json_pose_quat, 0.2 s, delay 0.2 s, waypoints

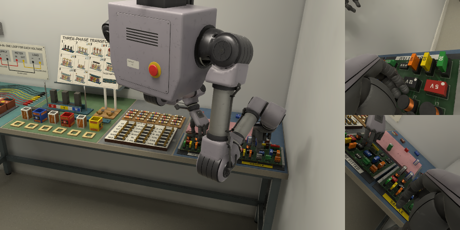R 368 -215 159, 1 0 -100, 81 58 1, 17, tips 15 24 124, 22 69 126, 5 43 74, -11 40 66, -27 38 59. L 478 147 25, 1 -1 -100, 33 95 -1, 31, tips 15 -23 124, 22 -68 125, 5 -69 125, -11 -40 62, -27 -38 56. Base. Camera -793 -660 844, 72 55 -42, 62 -79 3
{"right": {"position": [0.368, -0.215, 0.159], "rotation": [0.004, 0.458, 0.889, 0.004], "gripper": 0.017, "thumb": [0.015, 0.024, 0.124], "index": [0.022, 0.069, 0.126], "middle": [0.005, 0.043, 0.074], "ring": [-0.011, 0.040, 0.066], "little": [-0.027, 0.038, 0.059]}, "left": {"position": [0.478, 0.147, 0.025], "rotation": [0.007, 0.165, 0.986, -0.004], "gripper": 0.031, "thumb": [0.015, -0.023, 0.124], "index": [0.022, -0.068, 0.125], "middle": [0.005, -0.069, 0.125], "ring": [-0.011, -0.040, 0.062], "little": [-0.027, -0.038, 0.056]}, "base": [0.000, 0.000, 0.000]}

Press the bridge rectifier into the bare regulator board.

{"right": {"gripper": 0.018}, "left": {"position": [0.478, 0.147, 0.048], "rotation": [0.009, 0.165, 0.986, -0.003], "gripper": 0.030, "thumb": [0.015, -0.024, 0.125], "index": [0.023, -0.069, 0.125], "middle": [0.005, -0.069, 0.126], "ring": [-0.011, -0.040, 0.066], "little": [-0.027, -0.038, 0.059]}, "base": [0.000, 0.001, 0.000]}
